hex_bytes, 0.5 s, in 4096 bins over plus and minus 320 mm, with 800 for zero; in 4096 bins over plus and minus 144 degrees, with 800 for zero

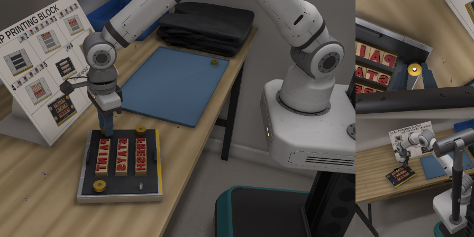R -161 610 783, 0 100 0, -52 0 85, 26. Camera 655, 3 59 81, 100 -5 0

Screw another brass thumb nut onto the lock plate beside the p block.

800800800800800803A03
